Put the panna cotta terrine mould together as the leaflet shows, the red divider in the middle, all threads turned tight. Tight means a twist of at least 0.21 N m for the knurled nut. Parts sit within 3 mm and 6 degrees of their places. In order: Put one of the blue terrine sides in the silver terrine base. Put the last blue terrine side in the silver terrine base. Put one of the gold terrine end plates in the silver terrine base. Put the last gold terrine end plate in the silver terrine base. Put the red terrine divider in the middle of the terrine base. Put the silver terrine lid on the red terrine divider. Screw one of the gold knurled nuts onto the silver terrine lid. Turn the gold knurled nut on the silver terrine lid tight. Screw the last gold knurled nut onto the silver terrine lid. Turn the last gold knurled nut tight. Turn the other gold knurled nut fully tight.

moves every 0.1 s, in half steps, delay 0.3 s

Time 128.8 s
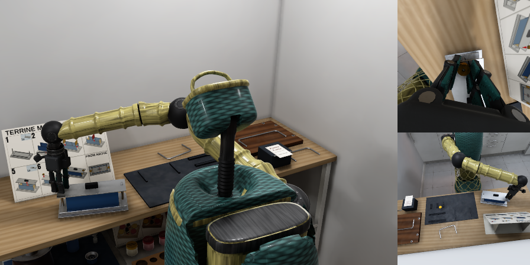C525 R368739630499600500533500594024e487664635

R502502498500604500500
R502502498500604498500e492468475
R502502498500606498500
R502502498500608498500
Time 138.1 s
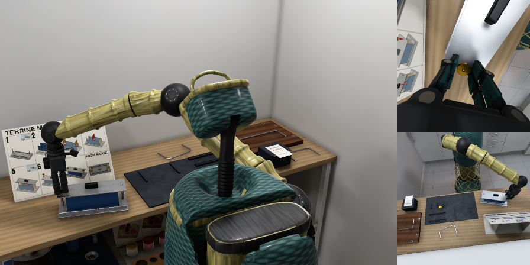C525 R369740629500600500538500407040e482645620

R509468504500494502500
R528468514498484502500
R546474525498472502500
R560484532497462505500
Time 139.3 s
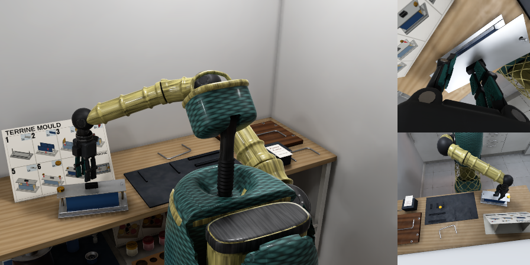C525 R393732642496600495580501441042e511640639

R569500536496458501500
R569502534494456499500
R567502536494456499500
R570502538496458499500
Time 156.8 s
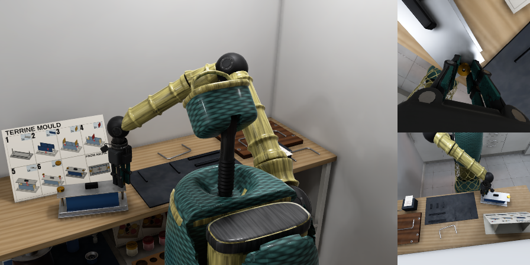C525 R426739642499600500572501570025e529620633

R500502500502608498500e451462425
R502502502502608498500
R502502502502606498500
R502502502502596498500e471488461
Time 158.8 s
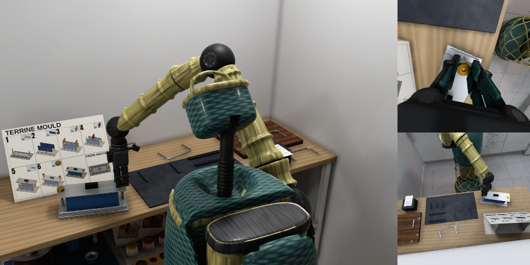C525 R426739642500600500535500406033e517608613

R498500498500396500500
R500500500500392500500
R500500500500392500500
R500500498500392500500
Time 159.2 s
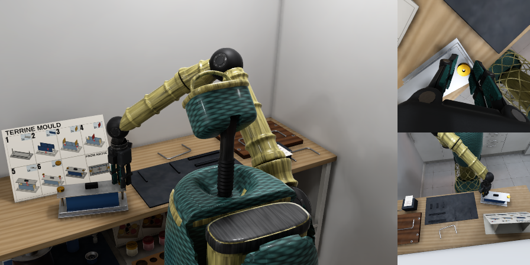C525 R426739642500600500584500445036e525615626

R500500498500392500500
R500500500500394500500e522546542
R500500500500392500500
R500500498500392500500
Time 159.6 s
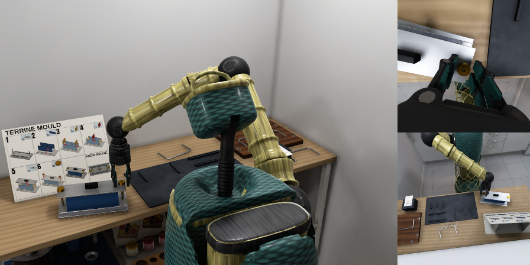C525 R426739642500600500597500526036e532626639

R500502500500392500500
R498500500500394500500
R498500500500396500500
R500500500500398500500
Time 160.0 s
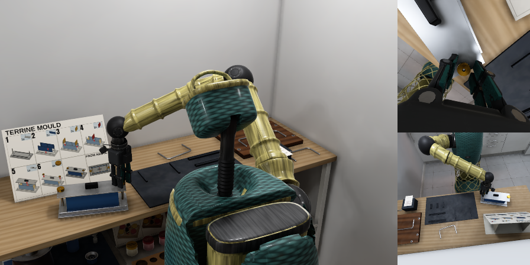C525 R426739642500600500546500589036e537637649

R500500498500398500500
R500500498500398500500
R500500500500398500500
R500500500500396500500
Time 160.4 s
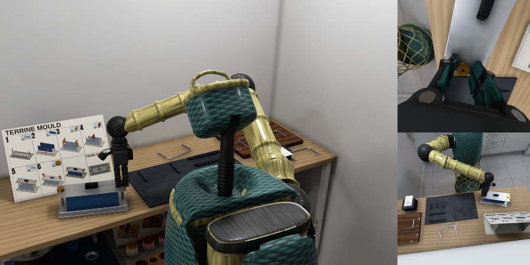C525 R426739642500600500468500595036e540647655

R500500498500396500500
R500502498502398500500
R500500500500398500500
R500500500500396500500
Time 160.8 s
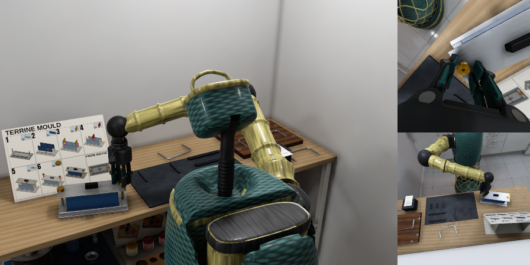C525 R426739642500600500410500543036e542656659

R500500500500396500500
R500500498502398500500
R500500498502398500500
R500500498500404500500
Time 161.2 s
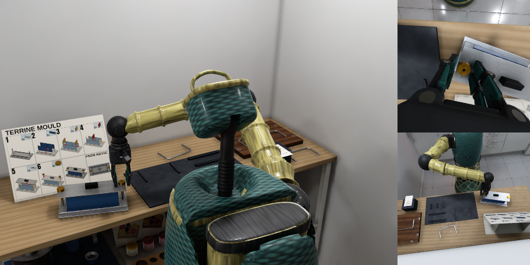C525 R426740642500600500406500466036e543663662

R498500500500422500500
R500500500500442500500
R500500500500462500500
R500500500500476500500
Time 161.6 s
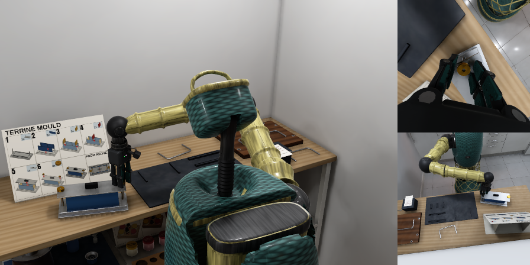C525 R426739642500600500454500411036e543668664

hold
hold
R500498498500500500481
hold
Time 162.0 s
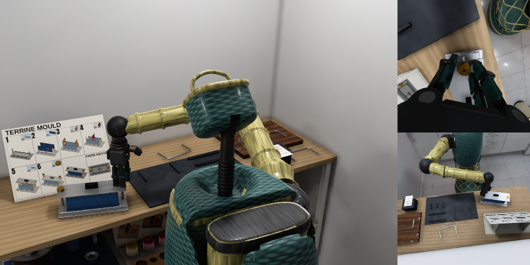C525 R426740642500600500479500402036e544671665

R500500500
hold
R500500500500502500500
R500500500500512500491
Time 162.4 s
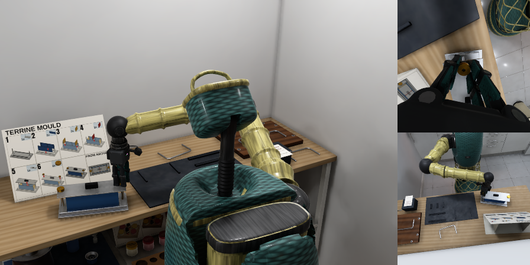C525 R426739642500600500479500402025e544671665

R500500500500528500500
R498500500500552500500
R498500500500574500500
R500500500500590500500
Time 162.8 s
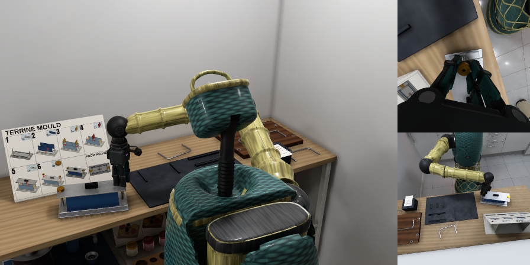C525 R426739642500600500473500404025e544670664

R500500500500598500500
R500500500500602500500
R500500500500604500500
R498500500500604500500
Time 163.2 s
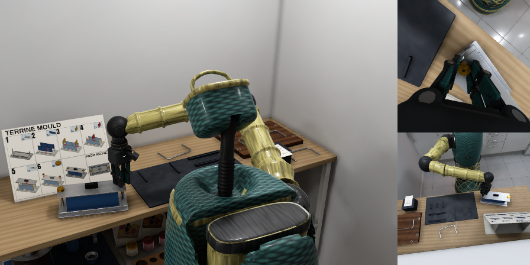C525 R426739642500600500423500436025e543666663

R498500500500604500500
R500500500500602500500
R500500500500602500500
R500500500500604500500
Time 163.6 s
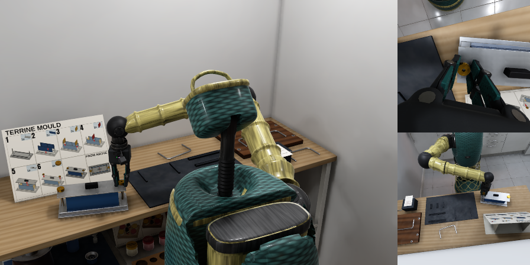C525 R426739642500600500401500510025e543659661

R498500500500604500500
R498502500500602500500
R498502500500602500500
R500502500500604500500
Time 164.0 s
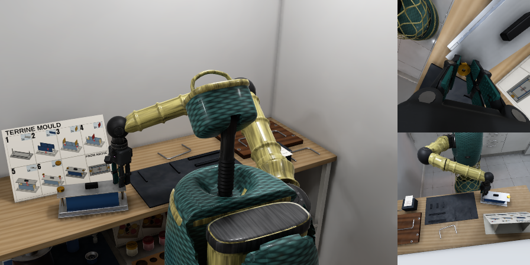C525 R426739642500600500438500578025e541652658

R500502500500606500500
R500502500500608500500
R500502500500608500500
R500502500500608498500
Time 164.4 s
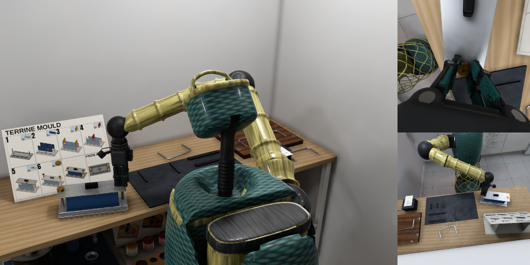C525 R426739642500600500512500599025e539643653

R500502500500608498500
R500502500500608500500
R500502500502608500500
R500502500502608498500
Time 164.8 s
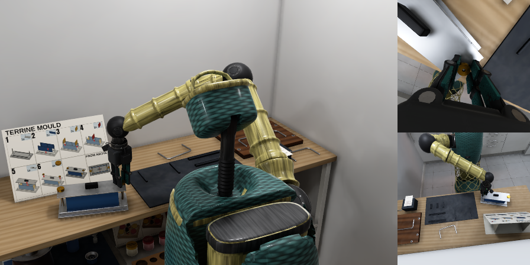C525 R426739642500600500582500557025e536634646

R500502500500608498500
R500502500500608498500e462452439
R500504500502608498500
R500504500502602498500
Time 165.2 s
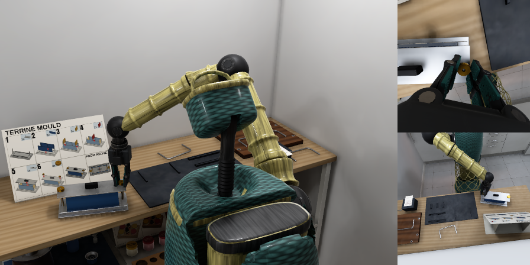C525 R426739642499600500597500478025e531623637

R500504500502582498500
R500502500500560498500
R500502500500540498500
R500502500502526500500
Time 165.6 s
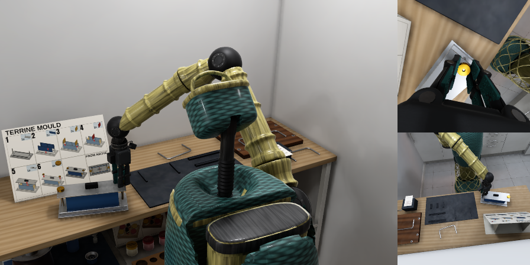C525 R426739642499600500553500415025e523614624

hold
R500502500500502500500
hold
hold
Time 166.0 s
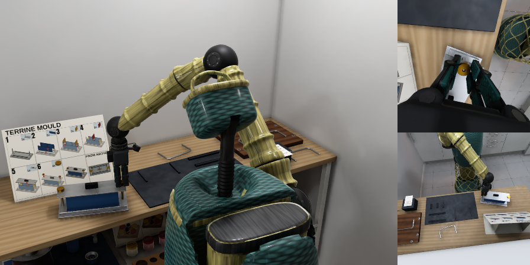C525 R426739642500600500527500404025e519610618

R500504500500484500511
R500504500500464500500
R500504500500440500500
R500500500500420500500
R500498500500406500500
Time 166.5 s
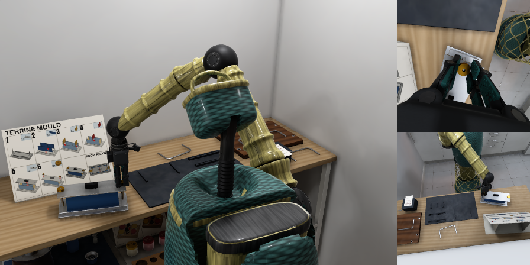C525 R426739642500600500531500405026e520610618

R500498500500396500500e533540554
R500500500500394500500
R500500498500392500500
R500500498500392500500
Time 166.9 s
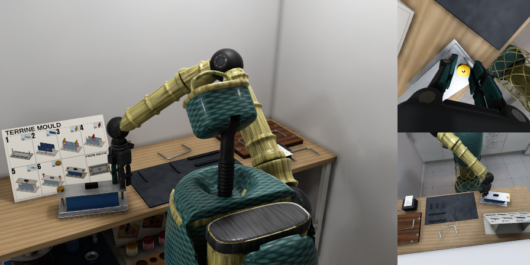C525 R426740642500600500578500437036e526617629

R498500500500392500500
R498500500500392500500
R500500500500392500500
R500500500500392500500
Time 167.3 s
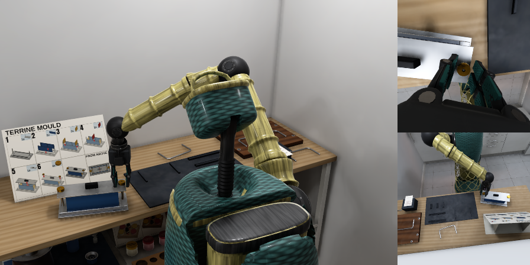C525 R426740642500600500599500515036e533627640

R500500500498392500500
R500502498498394500500e514540528
R500502498500396500500
R500500498500398500500
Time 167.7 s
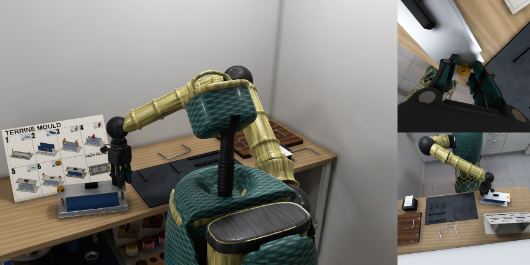C525 R426740642500600500555499584036e537639650

R500500500500398500500
R500500500500398500500
R500500500500398500500
R500500498500396500500
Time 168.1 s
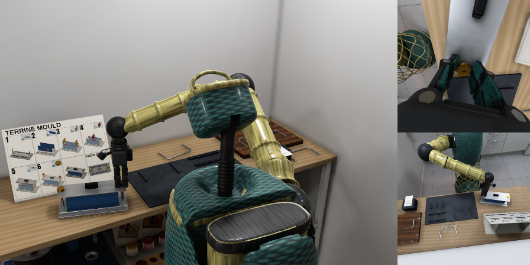C525 R426740642500600500478500597036e540648655

R500500498500396500500
R500502500500398500500
R500500500500398500500
R500500500500396500500
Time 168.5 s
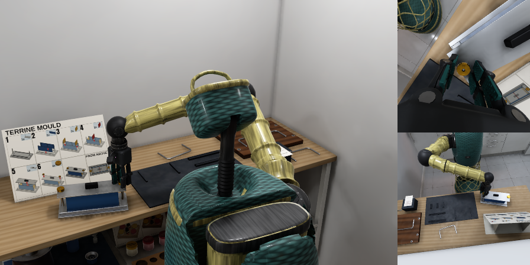C525 R426740642500600500415500552036e542656659

R500500500500396500500
R498500500500398502500
R500500498500398500500
R500500498502404500500
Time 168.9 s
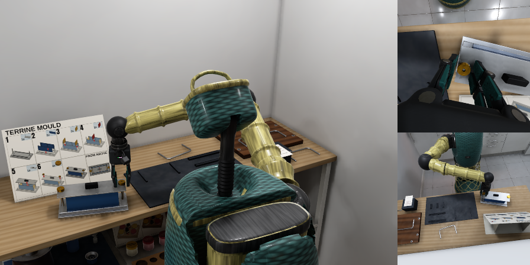C525 R426740642500600500403500475036e543663662

R498500500500422500500
R500500498500444500500
R500500500500462500500
R500500500500476500500
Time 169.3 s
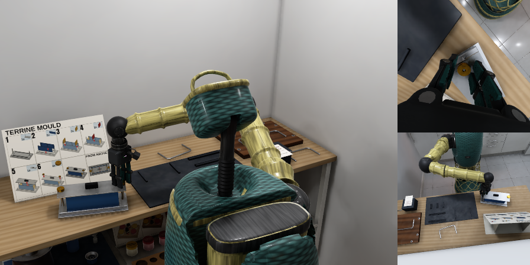C525 R426740642500600500448500415036e543669664

R500500498500488500500
hold
hold
R500498500500502500481
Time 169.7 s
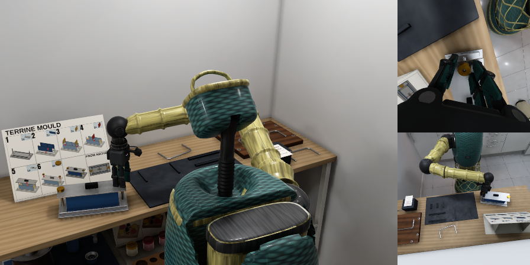C525 R426740642500600500478500402036e543671665

hold
R500500500
hold
hold
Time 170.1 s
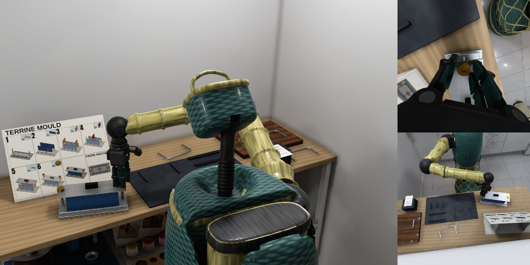C525 R426740642500600500479500402035e543671665

R500500500500512500500
R500498500500528500500
R500498500500552500500
R500498500500574500500
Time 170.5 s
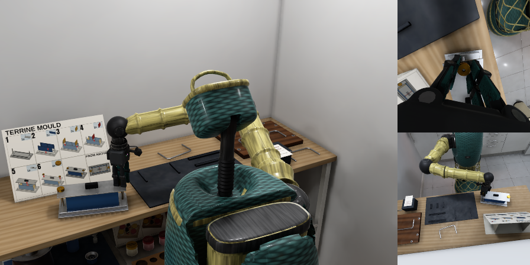C525 R426740642500600500478500403025e544671665

R500498500500590500500e499482494
R500498500500598500500
R500498500500602500500
R500498500500604500500
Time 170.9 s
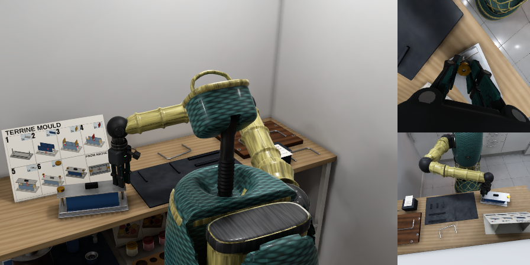C525 R426740642500600500437500423025e543668664

R500498500500604500500
R500500500500602500500
R500500500500602500500
R500500500500604500500
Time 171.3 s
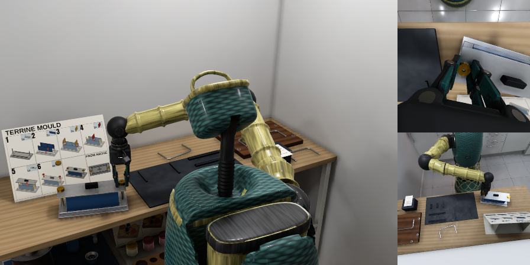C525 R426740642500600500400500490025e543663662

R498500500500604500500
R498500500500602498500
R498500500500602500500
R500500500500604500500
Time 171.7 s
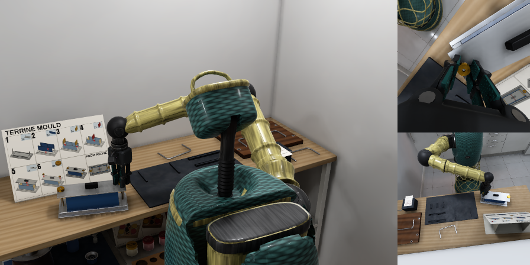C525 R426740642500600500423500564025e542655659

R500500500500604500500
R500500500500602500500
R498500500500604500500
R498500500500606500500
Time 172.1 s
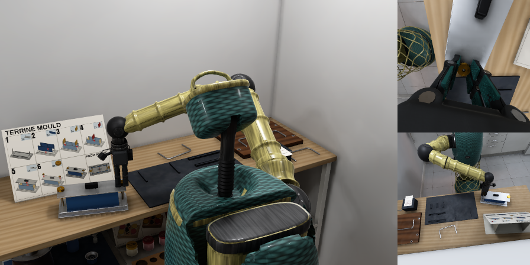C525 R426740642500600500492500600025e540647655

R500500500500608500500
R500500500500608500500
R500500500500608498500
R500500500500608498500
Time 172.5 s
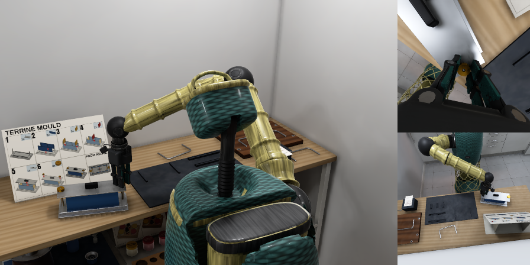C525 R426740642500600500567500574025e538638649

R500500500502608498500
R500502500502608498500e465446444
R500502500502608498500
R500502500502608498500
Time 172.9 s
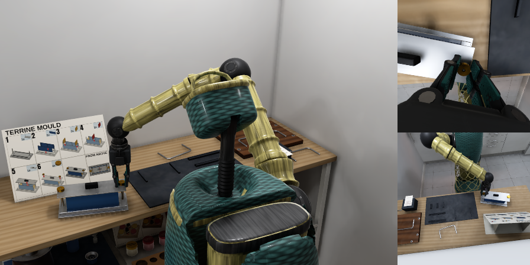C525 R426740642499600499600501500025e534628641

R500502500502604498500
R500502500500584498500
R500502500500562498500
R500502500502542500500
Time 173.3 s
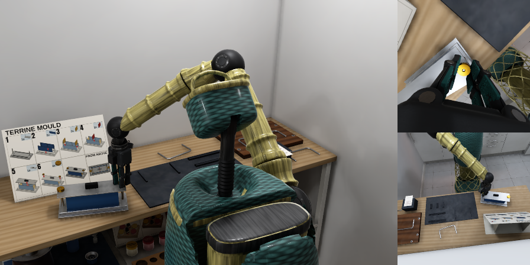C525 R426740642499600500568500426024e526617629

R500502500502526500500
R500502500500512498500
hold
R500502500500500500500
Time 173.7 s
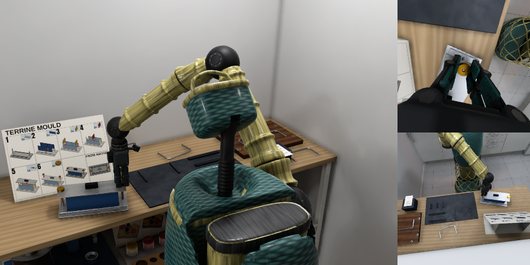C525 R426740642500600500530500405024e521612621

hold
hold
R500500500500500500500
hold
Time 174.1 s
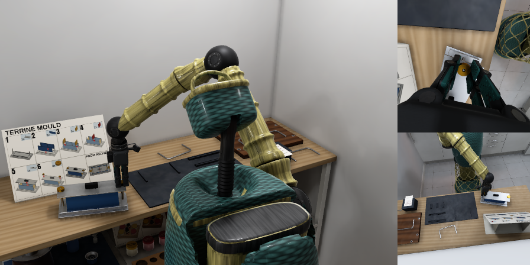C525 R426740642500600500526500403024e520611620

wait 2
R500500500500482500511
R500502500500462500500
R500502500500442500500
R500500500500422500500
R500500500500406500500
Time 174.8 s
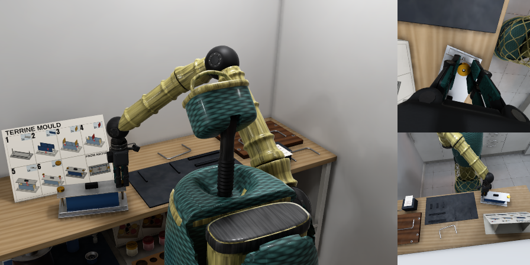C525 R426740642500600500535500406032e521612621

R500500500500396500500
R500500500500394500500
R500500500500394500500e529544549
R500500500500392500500
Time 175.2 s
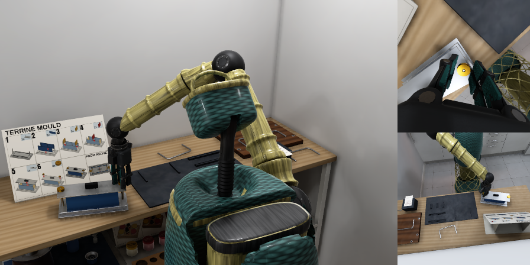C525 R426740642500600500584500445036e527618631

R500500498500392500500
R500500498498392500500
R500500500498392500500
R500500500500392502500
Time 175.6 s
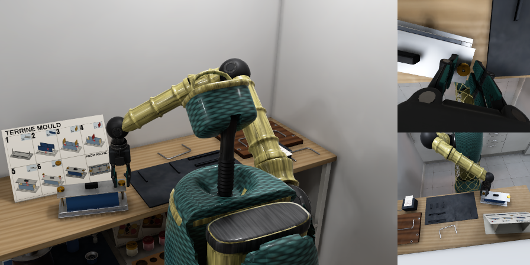C525 R426740642501600500597499525036e533629642

R500500500500392502500
R500500498500394500500
R498500500500396500500
R498502500500398500500
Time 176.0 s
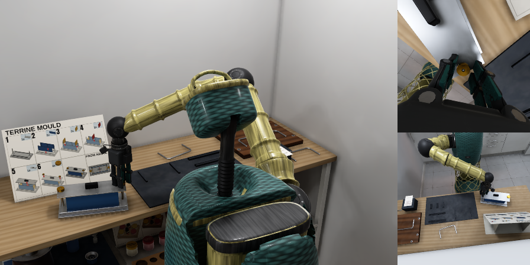C525 R426740642500600500546500589036e538640651

R500500498500398500500
R500500498502396500500
R500500500502396500500
R500500500500398500500
